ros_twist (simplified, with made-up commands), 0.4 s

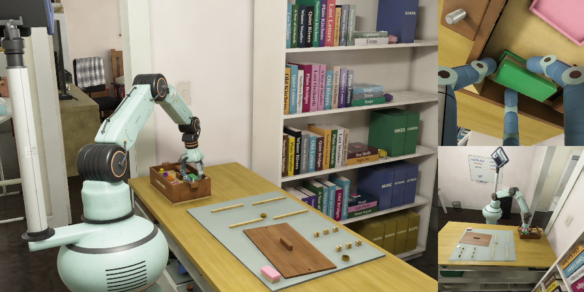R 402 -478 887, 2 -11 -99, 100 7 1, 42, tips 0 -28 146, 26 14 147, -25 15 147. Base. Camera -1361 248 1586, 87 -41 -28, -43 -90 -1

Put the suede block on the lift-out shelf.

twist: {linear: {x: -0.065, y: 0.005, z: 0.133}, angular: {x: 0.02, y: -0.01, z: -0.09}}
gripper: {position: 0.049}
thumb: {thumb_x: 0.000, thumb_y: -0.008, thumb_z: 0.000}
index: {index_x: 0.005, index_y: 0.005, index_z: 0.000}
middle: {middle_x: -0.008, middle_y: 0.002, middle_z: 0.000}
cmd_vel: {linear: {x: 0.000, y: 0.000}, angular: {z: 0.000}}
